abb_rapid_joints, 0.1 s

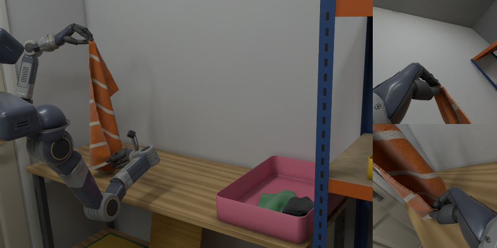R joints 0 35 -11 66 77 -76 2, 523 68 887, -47 81 -35, 86 51 1, 0, tips 16 41 125, 22 52 126, 2 48 125, -13 47 122, -28 49 109. L joints 32 81 -13 85 87 -61 -13, 549 147 1371, 58 -71 -39, -26 30 -92, 0, tips 16 -41 125, 22 -51 126, 6 -50 125, -13 -47 122, -27 -49 109. Torso joints 509. Base. Camera -602 -1301 1522, 74 62 -28, 63 -77 -5
T_ROB_R: MoveAbsJ [0.2,35.1,-10.8,66.0,76.7,-75.8,2.0], vmax, fine, tool0;
T_ROB_R: g_MoveTo 0.0;
T_ROB_R: Set_thumb [15.9,41.2,124.7];
T_ROB_R: Set_index [22.2,51.7,126.1];
T_ROB_R: Set_middle [2.0,48.1,124.7];
T_ROB_R: Set_ring [-12.7,46.7,122.0];
T_ROB_R: Set_little [-27.6,49.0,108.7];
T_ROB_L: MoveAbsJ [31.9,80.9,-13.5,85.3,86.6,-61.3,-12.6], vmax, fine, tool0;
T_ROB_L: g_MoveTo 0.0;
T_ROB_L: Set_thumb [15.5,-41.0,124.7];
T_ROB_L: Set_index [22.1,-51.0,125.9];
T_ROB_L: Set_middle [5.8,-50.4,125.4];
T_ROB_L: Set_ring [-12.5,-47.1,122.0];
T_ROB_L: Set_little [-27.2,-49.0,109.4];
Set_torso [508.7];
Set_base [0.0,0.0,0.0];

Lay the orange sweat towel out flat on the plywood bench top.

T_ROB_R: MoveAbsJ [2.7,36.7,-11.1,67.6,73.4,-76.8,2.5], vmax, fine, tool0;
T_ROB_R: Set_thumb [20.6,79.7,102.4];
T_ROB_R: Set_index [18.1,28.1,114.2];
T_ROB_R: Set_middle [4.7,39.3,119.5];
T_ROB_R: Set_little [-27.5,49.0,108.7];
T_ROB_L: MoveAbsJ [33.3,81.7,-14.2,83.7,85.3,-62.6,-12.1], vmax, fine, tool0;
T_ROB_L: Set_thumb [19.9,-80.0,102.8];
T_ROB_L: Set_index [18.9,-28.4,114.6];
T_ROB_L: Set_middle [4.8,-38.5,119.0];
T_ROB_L: Set_little [-27.5,-49.4,109.4];
Set_base [0.1,0.0,0.0];
